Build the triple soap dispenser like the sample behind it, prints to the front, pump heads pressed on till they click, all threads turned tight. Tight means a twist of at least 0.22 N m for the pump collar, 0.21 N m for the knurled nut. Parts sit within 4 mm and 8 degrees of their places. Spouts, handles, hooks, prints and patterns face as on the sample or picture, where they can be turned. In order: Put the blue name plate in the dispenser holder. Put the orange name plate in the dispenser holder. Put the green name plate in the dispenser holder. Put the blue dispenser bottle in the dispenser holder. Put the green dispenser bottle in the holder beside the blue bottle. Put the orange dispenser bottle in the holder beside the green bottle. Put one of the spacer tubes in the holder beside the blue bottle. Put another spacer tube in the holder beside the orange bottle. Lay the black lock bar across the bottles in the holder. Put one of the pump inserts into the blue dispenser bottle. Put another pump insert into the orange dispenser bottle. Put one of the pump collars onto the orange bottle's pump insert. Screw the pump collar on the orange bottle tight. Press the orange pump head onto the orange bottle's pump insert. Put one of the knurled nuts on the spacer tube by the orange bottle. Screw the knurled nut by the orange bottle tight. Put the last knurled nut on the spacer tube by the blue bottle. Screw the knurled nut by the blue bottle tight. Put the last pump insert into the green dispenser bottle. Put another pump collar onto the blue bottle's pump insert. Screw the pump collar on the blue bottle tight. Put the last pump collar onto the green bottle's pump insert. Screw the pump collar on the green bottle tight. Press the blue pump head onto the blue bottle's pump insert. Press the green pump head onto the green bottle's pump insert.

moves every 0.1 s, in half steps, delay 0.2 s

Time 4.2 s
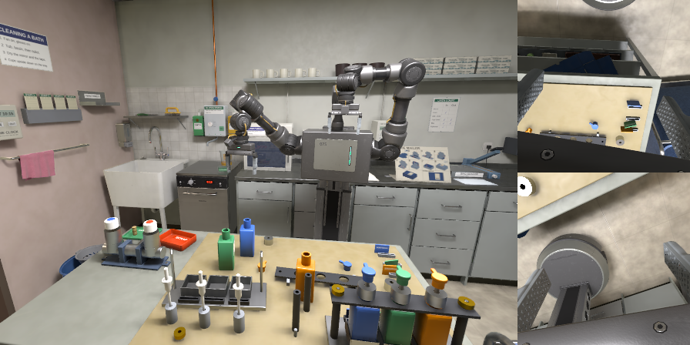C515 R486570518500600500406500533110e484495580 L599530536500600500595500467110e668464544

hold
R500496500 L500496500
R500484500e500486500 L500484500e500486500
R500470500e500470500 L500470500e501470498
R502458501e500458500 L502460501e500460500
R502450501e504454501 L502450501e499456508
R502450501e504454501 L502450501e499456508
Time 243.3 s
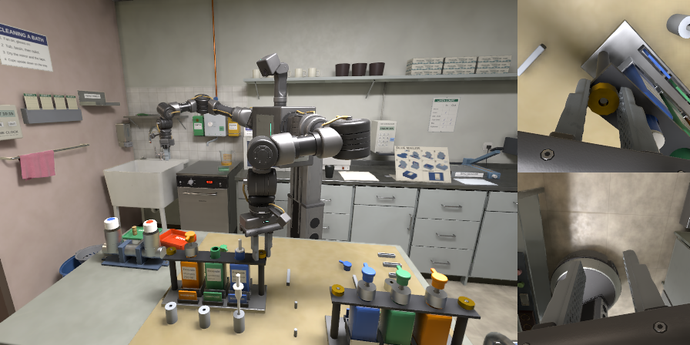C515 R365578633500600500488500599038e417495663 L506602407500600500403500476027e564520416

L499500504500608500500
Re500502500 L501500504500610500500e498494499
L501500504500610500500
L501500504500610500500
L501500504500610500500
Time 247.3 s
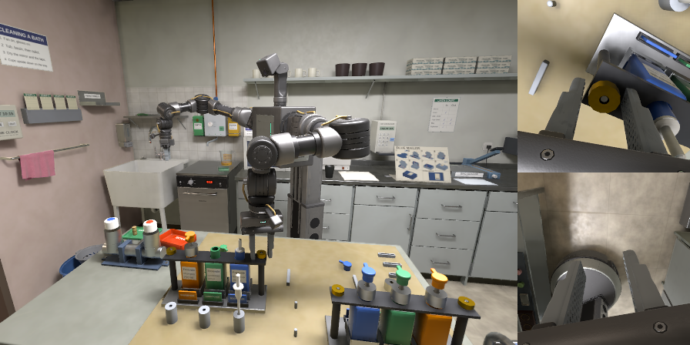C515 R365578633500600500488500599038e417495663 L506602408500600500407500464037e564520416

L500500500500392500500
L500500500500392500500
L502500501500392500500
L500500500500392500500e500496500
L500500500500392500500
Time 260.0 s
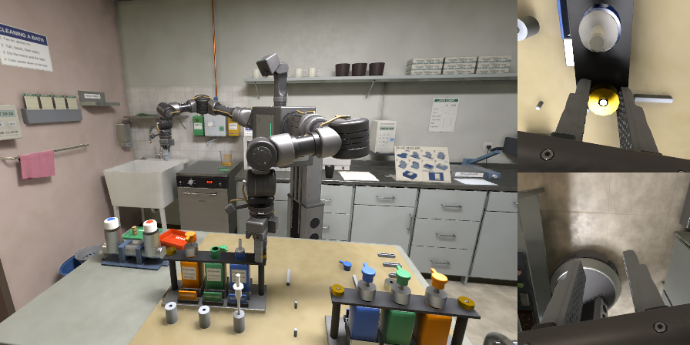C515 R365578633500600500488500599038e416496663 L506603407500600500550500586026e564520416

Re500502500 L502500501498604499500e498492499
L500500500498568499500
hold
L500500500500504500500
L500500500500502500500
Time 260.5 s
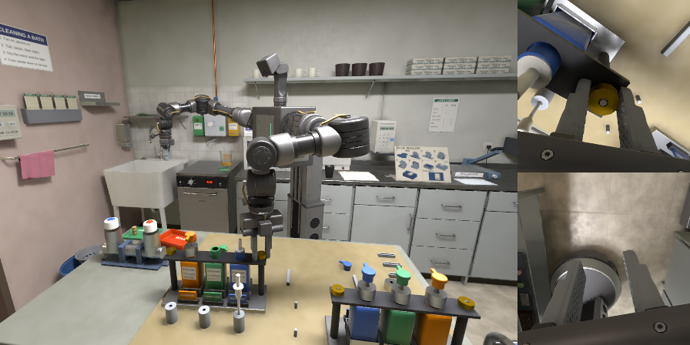C515 R365578633500600500488500599038e416496663 L506603408500600500597500525026e563519416

hold
hold
L500500500500500500511
hold
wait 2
L500500500500496500500
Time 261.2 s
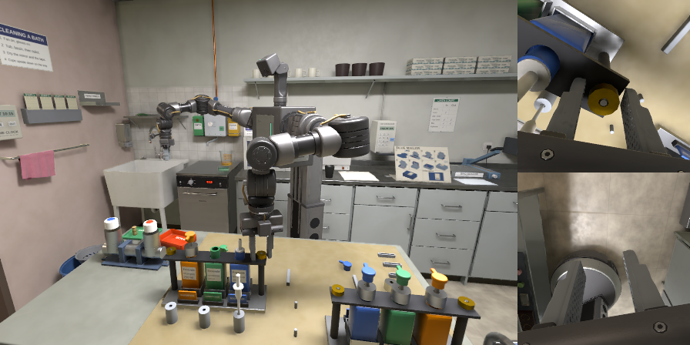C515 R365578633500600500488500599038e416496663 L506603408500600500597500523037e563519416

L500500500500460500500
L500500500500418500500
L500500500500398500500
L502500501500394500500
L502500501500394500500
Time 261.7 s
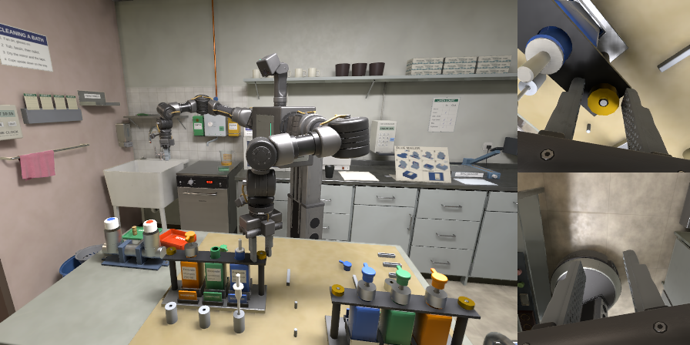C515 R365578633500600500488500599038e416496663 L506603408500600500574500567037e563520416

L500500500500392500500
L500500500500392500500
L500500500500394500500
L500500500500394500500e502496501
L500500500500392500500
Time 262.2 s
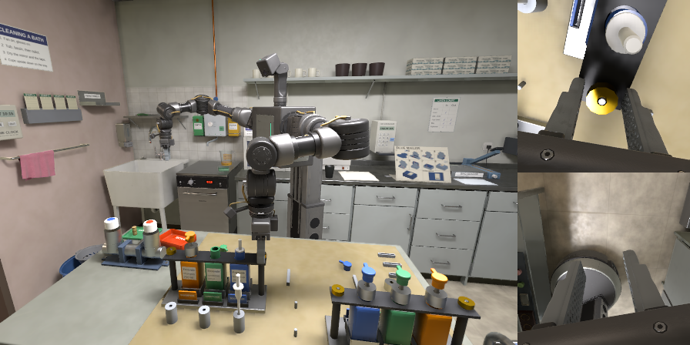C515 R365578633500600500488500599038e416496663 L506603408500600500483500598037e563521416

L500500500500394500500
L502500501500394500500
L502500501500392500500
L500500500500398500500
L500500500500420500500
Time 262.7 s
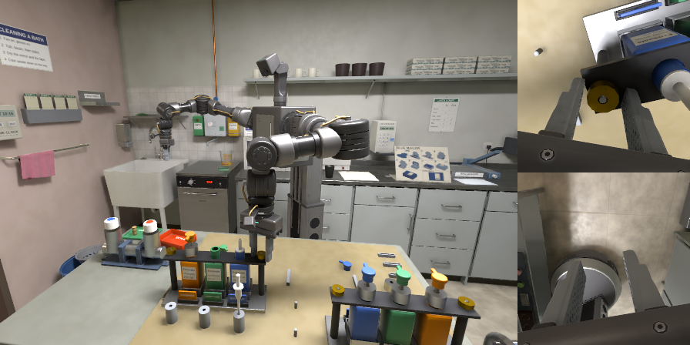C515 R365578633500600500488500599038e416496663 L506603408500600500407500537037e564521416

L500500500500448500500
L500500500500474500500
hold
hold
L500500500500500500463
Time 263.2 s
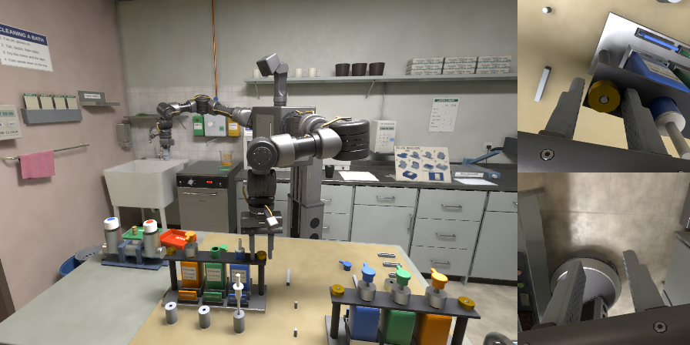C515 R365578633500600500488500599038e416496663 L506603408500600500400500494037e564521416

hold
hold
hold
L500500500500502500500
L500500500500514500500
Re500502500 L500502500500532500500e498492499
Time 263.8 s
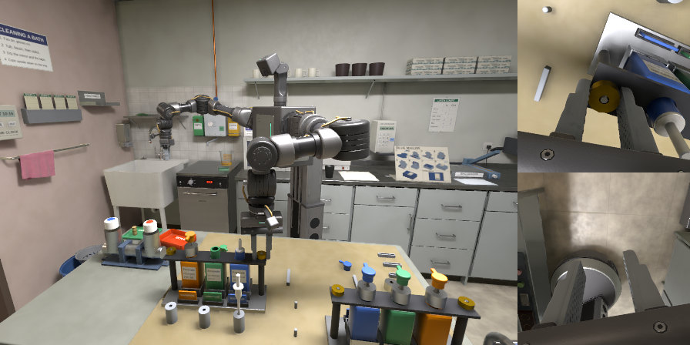C515 R365578633500600500488500599038e416496663 L506603408500600500400500494027e564521416

L500502500500564500500
L500502500500592500500
L500502500500606500500
L498502499500610500500
L498502499500612500500
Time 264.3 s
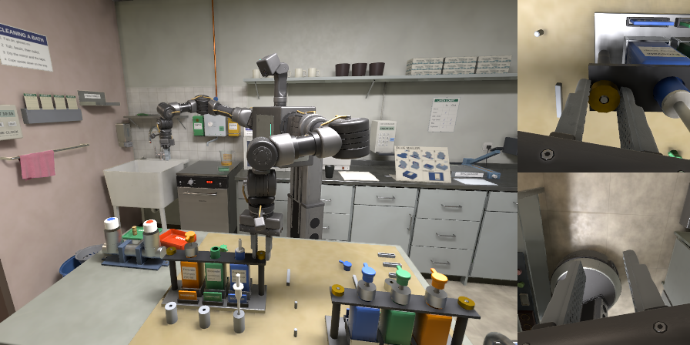C515 R365578633500600500488500599038e416496663 L506603408500600500412500548027e564520416

L497502501500612500500
L497502501500612500500
L497502501500610500500
L497502501500610500500e499494502
L497502503500610500500
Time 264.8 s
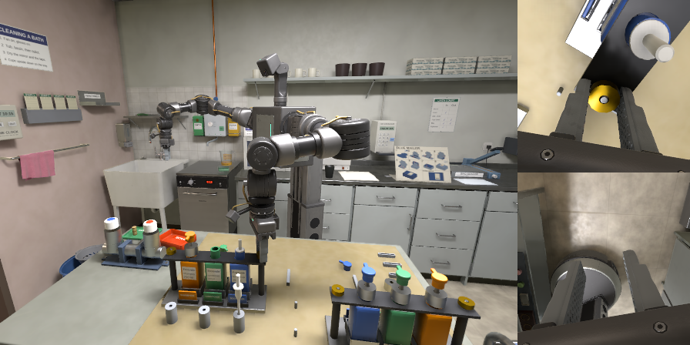C515 R365578633500600500488500599038e416496663 L507603407500600500496500600027e564521416

L497502503500610500500
L499502504500608500500
L501502503500572500500
L502502501500526500500
hold
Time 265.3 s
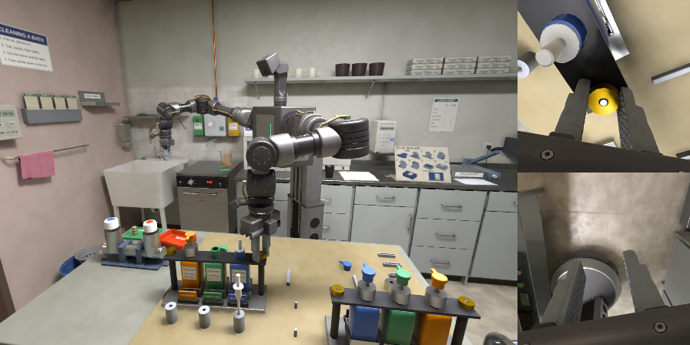C515 R365578633500600500488500599038e416496663 L506603408500600500581500559027e563520416

hold
L501502498500502500511
hold
L502502501500502500500
hold
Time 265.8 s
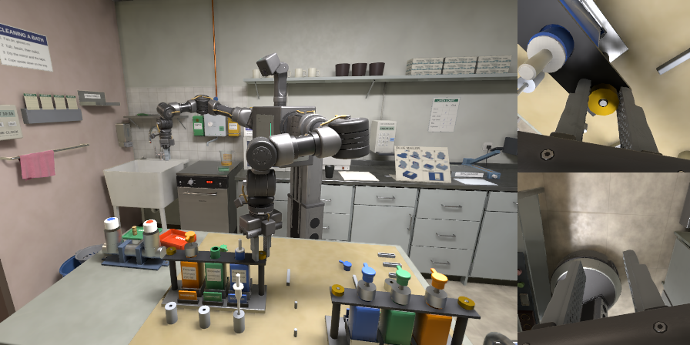C515 R365578633500600500488500599038e416496663 L506603407500600500584500555037e563520416

L502492501
Re500502500 L502472501e502484501
L500454500e503470503
L498448499e499458504
L500454500e499456504
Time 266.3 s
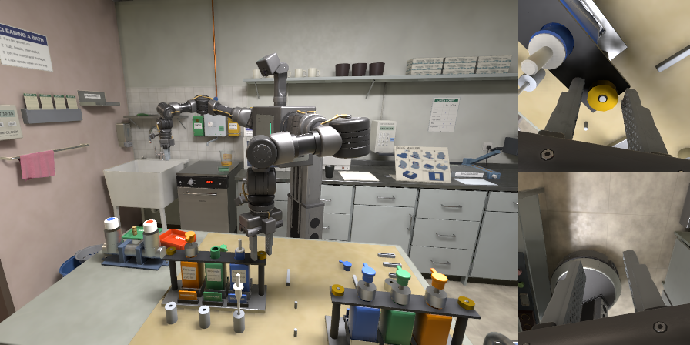C515 R365578633500600500488500599038e416496663 L506599407500600500584500554038e564517416

L502472501
hold
hold
hold
B500500501
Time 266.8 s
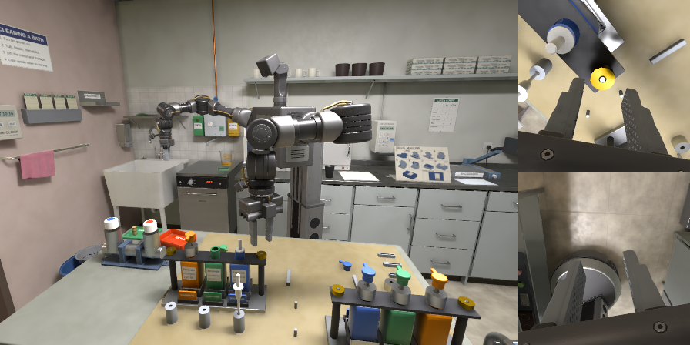C515 R365578633500600500488500599038e416496663 L506591408500600500584500554038e564511417

B500500508
B500500522
R501500498 B500500537
R503498492 L504502495 B500500550
R503496492 L506504496 B500500560
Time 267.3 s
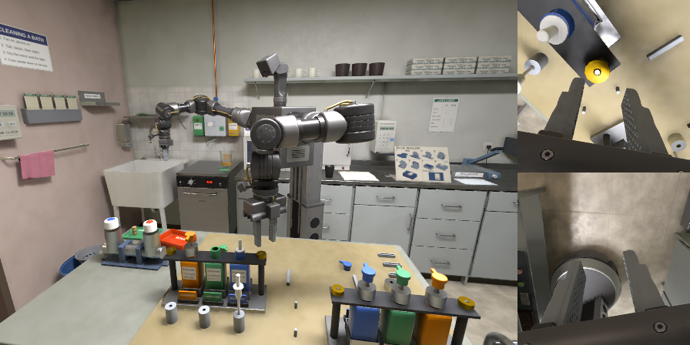C515 R362578626500600499483501599038e411497656 L513591407500600500582500558038e574511418

R501498496 B500500567
B500500571
R500500500 L501498503 B500500571
B500500570
B500500563
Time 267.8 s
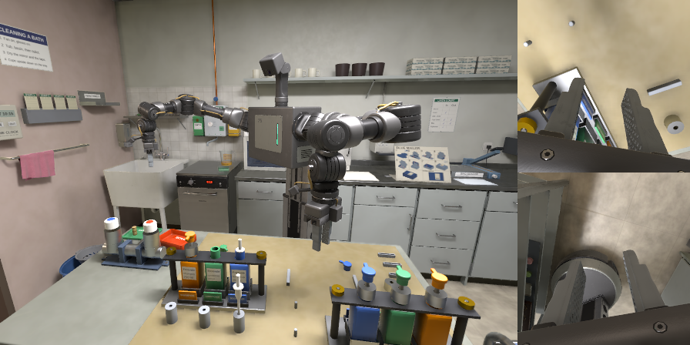C515 R356578580500600500460500592038e396496619 L556591404500600500565500576038e613512432

R499500502 B500500556
B500500544
R498500506 L497498501 B500500531
L496498501 B500500517
R496502505 L494498500
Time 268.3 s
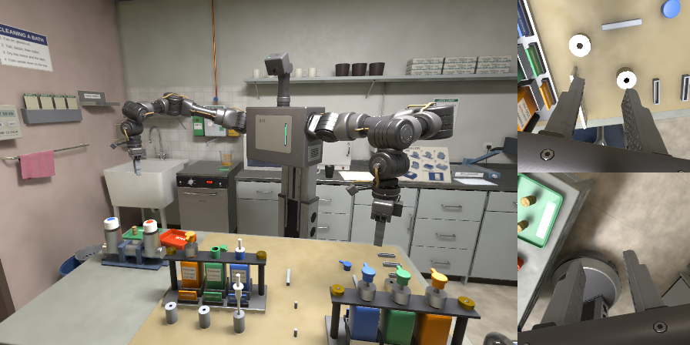C515 R360578540500600500442500581038e391496591 L593591411500600500548500588038e640512448

hold
hold
hold
R502498501
hold
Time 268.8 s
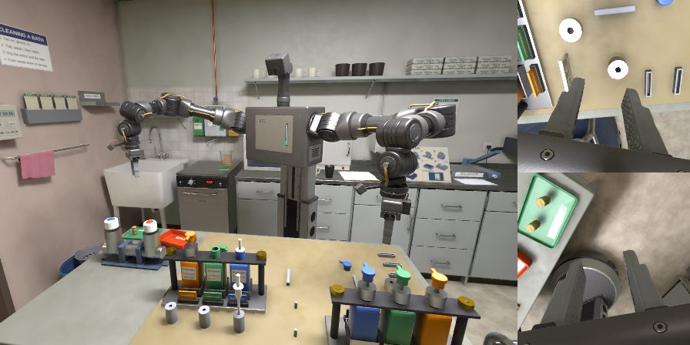C515 R360578538501600500440500580038e390497590 L594591412500600500546500589038e640511448

hold
hold
L467500491499494502497
L433500481499488504500
L400500472499482508500
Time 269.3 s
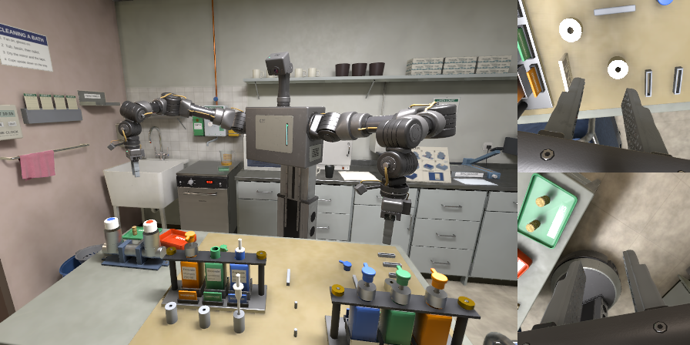C515 R361578538500600500440500580038e390497590 L595591412500600500546500589038e640511448

L376502466499478510500
L367502462499476510500
L365500462501476511500e392478458
L367500462501476511500
L367500462501474511500
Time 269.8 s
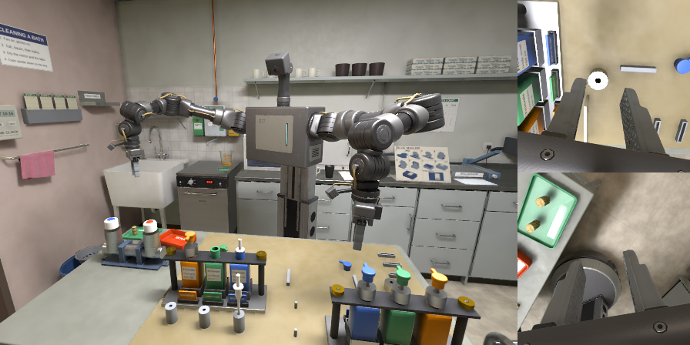C515 R360578538500600500440500580038e390497590 L563592403493600499528503596035e614503435

L367500462500474513500
L366500460500476513500
L366500460501476511500
L368498461502476511500
L368498461502476511500
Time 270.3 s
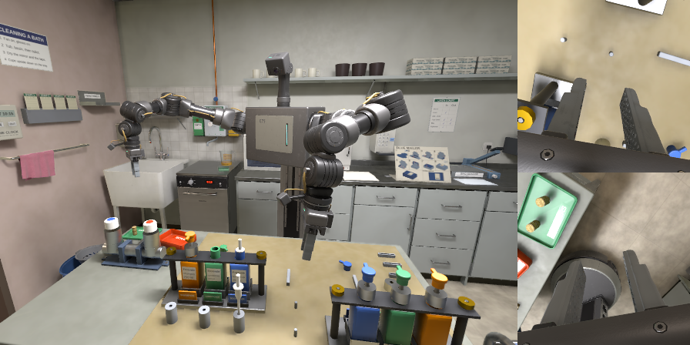C515 R361578538500600500440500580038e390497590 L527592392483599497505503600035e583505429

L373500463501476511500
L396498470501480509500
L425496478500486506500
L462496487
L491498495499498502500
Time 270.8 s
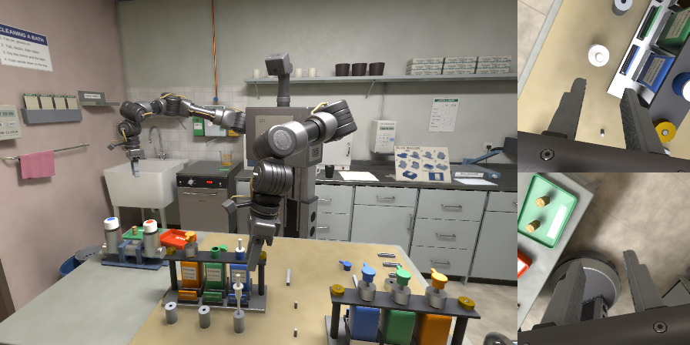C515 R360578538500600500440500580038e390497590 L495592383476597496484500599035e550512434

hold
hold
hold
L498500499
L497514497
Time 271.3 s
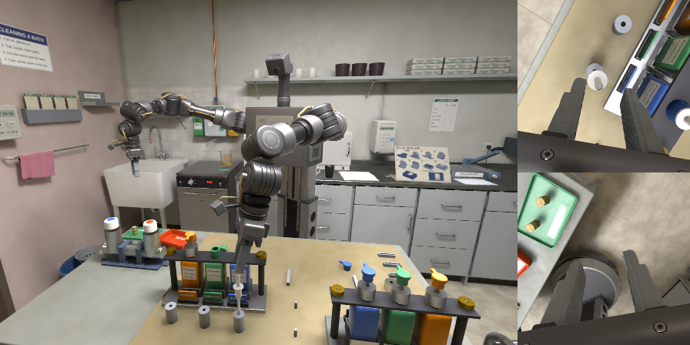C515 R361578538500600500440500580038e390497590 L492592382475597495482500598035e549513434

L496538492
L496550492
L499548496
L501532498
L500514500
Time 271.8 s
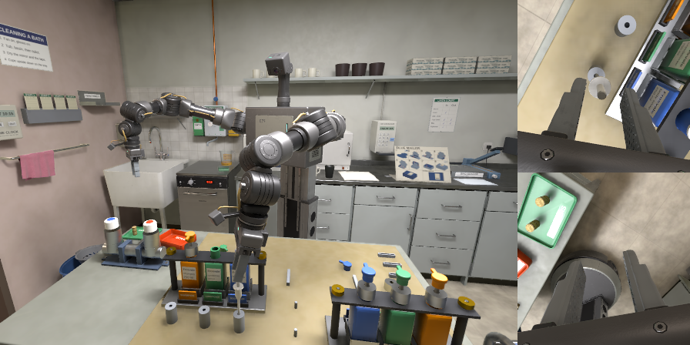C515 R360578538500600500440500580038e390497590 L491600381475597496482500598035e545520436

hold
hold
L500498500500500500466
hold
hold
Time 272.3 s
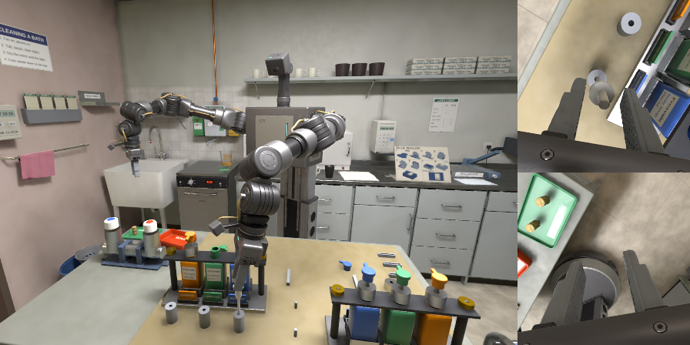C515 R360578538500600500440500580038e390497590 L491603381475597495482500598035e544521436

hold
hold
hold
hold
hold
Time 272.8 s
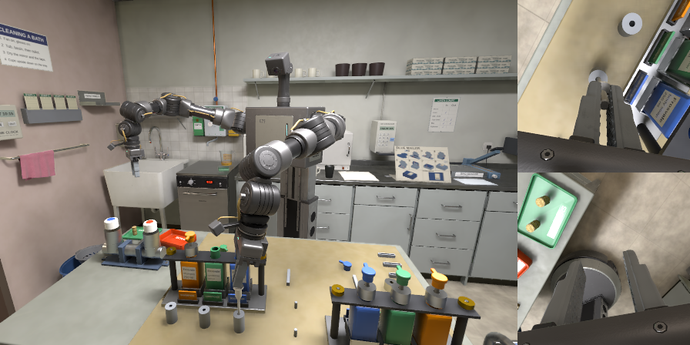C515 R361578538500600500440500580038e390497590 L491603381475597495482501598008e544521436

L501468503
L501434503
L497412509
L489406519500498500500
L477396536
L468390550500496500500
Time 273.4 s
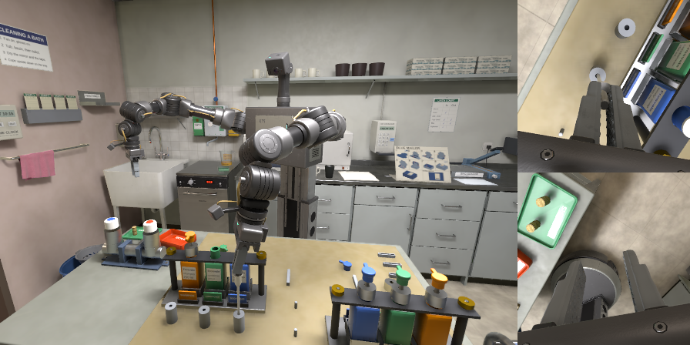C515 R361578538500600500440500580038e390497590 L490589382474597495482500598008e547509436

L460396560500494500500
L458414566
L452440572503496499500
L451468574503494499500
L454494567500494500500
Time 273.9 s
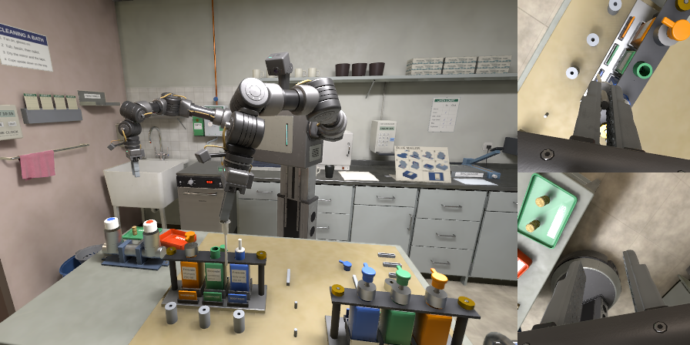C515 R361578538500600500440500580038e390497590 L480562397475597494478501598008e547493440

L463506553500496500500
L479508531
L494504511
L502500501
hold
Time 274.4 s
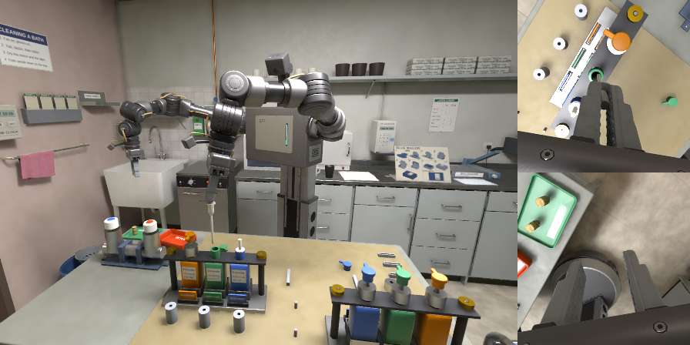C515 R360578538501600500440500580038e390497590 L471561411476597493475500597008e544492441

hold
hold
L503504499
L508506496
L508510494
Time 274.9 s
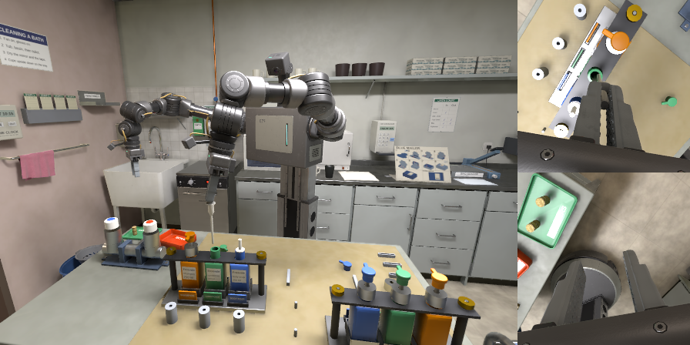C515 R360578538501600500440500580038e390497590 L471561411475597493475500597008e544492441

L506514496
L503518499
L502524501
L500544500500498500500
L500566500
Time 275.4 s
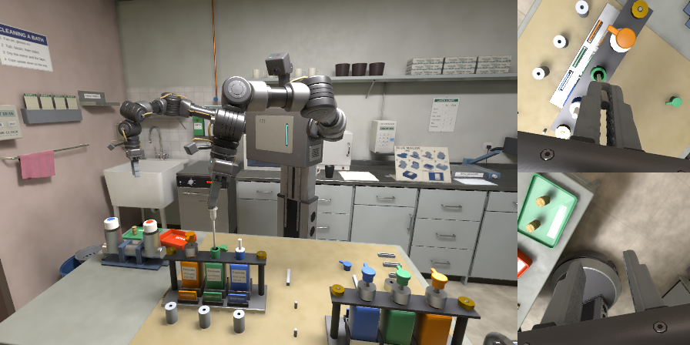C515 R360578538500600500440500580038e390497590 L473566410475597493475500597008e546495439

L501582498
L503588499
L500574500
L499558502
L501546503
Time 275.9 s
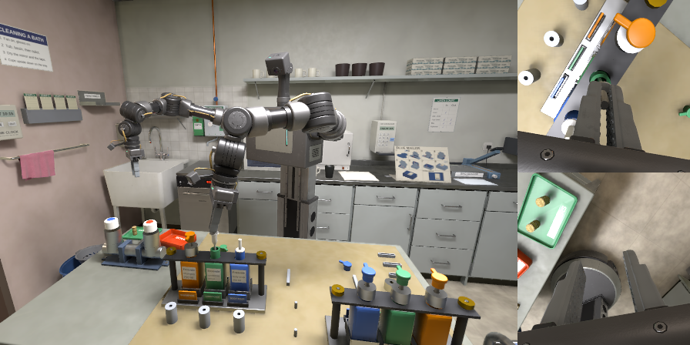C515 R360578538500600500440500580038e390497590 L473586410476597493474500597008e546507436

L502538501
L501522498
L500508500
hold
hold
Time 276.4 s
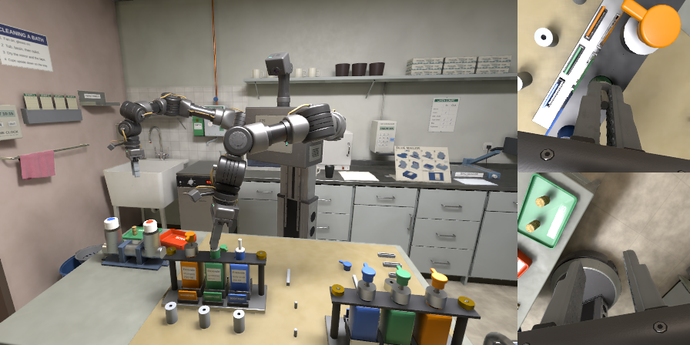C515 R361578538500600500440500580038e390497590 L473594410475597493474500597008e545512436

L500502500500500500513
hold
hold
hold
hold
hold
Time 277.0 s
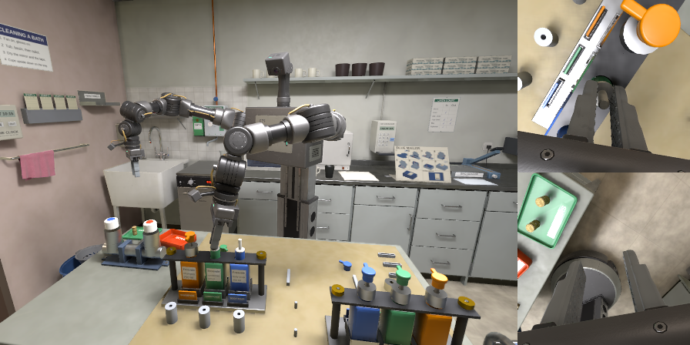C515 R361578538500600500440500580038e390497590 L473595410475597493474500597021e545513436

L500492500
L500468500
L504446501
L516442501502498501500
L533452503503494499500
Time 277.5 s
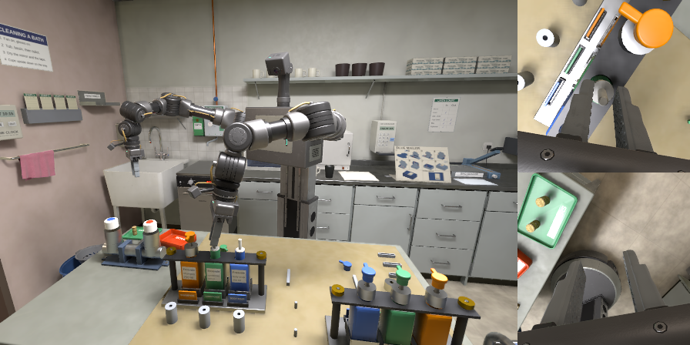C515 R360578538501600500440500580038e390497590 L473589410475597493474500597021e546509436

L564474503505488498500
L595496505506482496538e584486476
L617516504508476494500
L627530506508474494500
L631542507508474494500
